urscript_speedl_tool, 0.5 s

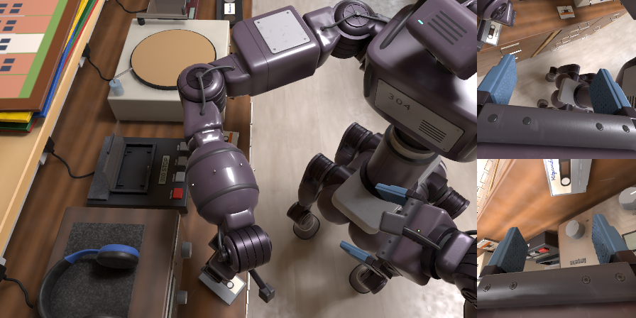R -35 778 262, -28 93 24, -60 2 -80, 84. L 199 513 225, -52 58 62, 57 -31 76, 94. Camera 892, 0 83 55, 100 0 0

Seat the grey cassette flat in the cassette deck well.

speedl(in_tool([0.106, 0.045, 0.065, 0.00, -0.01, 0.08]), a=5) # right
rq_move(28) # right
speedl(in_tool([0.000, 0.000, 0.000, 0.00, 0.00, 0.00]), a=5) # left
rq_move(0) # left
